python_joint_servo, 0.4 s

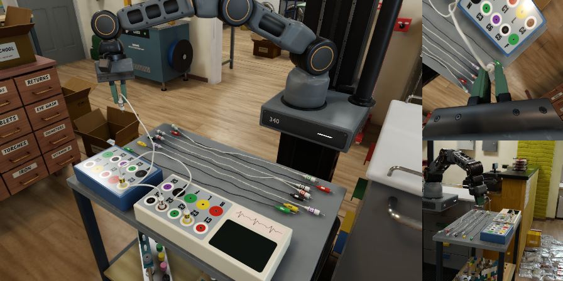R joints 40 55 48 14 79 -96, 557 -356 1049, 14 20 -97, 80 -60 -1, 11. Torso joints 558. Base. Camera 1004 283 1372, -69 -50 -53, -59 81 1
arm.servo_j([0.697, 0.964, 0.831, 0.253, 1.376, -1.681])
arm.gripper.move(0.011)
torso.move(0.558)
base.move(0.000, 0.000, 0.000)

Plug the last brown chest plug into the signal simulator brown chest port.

arm.servo_j([0.736, 1.018, 0.752, 0.458, 1.341, -1.535])
arm.gripper.move(0.007)
